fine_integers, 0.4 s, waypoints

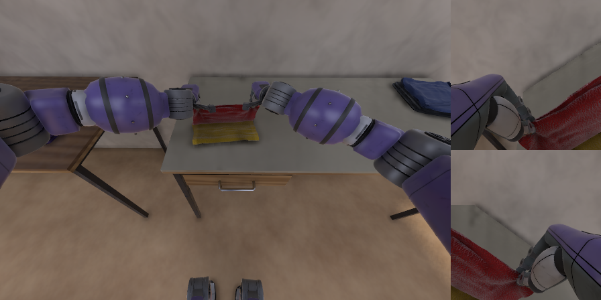R 700 -113 906, 42 3 -91, 91 6 42, 0, tips 15 39 124, 22 51 126, 3 49 125, -12 47 122. L 681 114 905, 42 2 -91, -91 -6 -42, 0, tips 16 -40 124, 21 -54 127, 5 -49 125, -13 -47 121. Base. Head 0 52. Camera 174 0 1265, 62 0 -78, 0 -100 0
69993,-11279,90557,19243,20519,4474,0,1516,3907,12447,2213,5089,12585,324,4919,12479,-1245,4687,12165,68084,11358,90503,-20403,19147,-4215,0,1643,-4047,12445,2131,-5372,12658,496,-4892,12519,-1288,-4729,12143,0,0,0,14,9010

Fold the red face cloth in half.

68314,-11260,88800,19377,20401,4386,0,2116,8023,10048,1745,2380,11081,476,3783,11881,-1237,4647,12190,66440,11424,88769,-20323,19322,-4222,0,2114,-8059,10024,1865,-2570,11246,499,-3653,11800,-1288,-4724,12144,-4,1,0,14,9010
